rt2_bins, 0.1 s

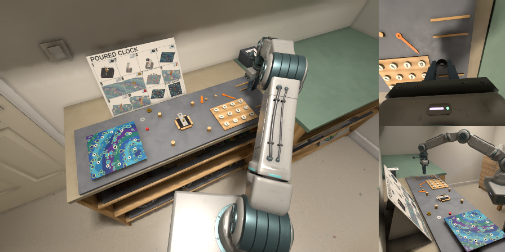R 727 -124 85, -1 0 -100, 48 -88 0, 25. Base. Camera -3 155 697, 59 4 -80, 7 -100 0

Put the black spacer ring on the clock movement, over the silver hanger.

0 119 143 130 128 128 128 212 128 128 128
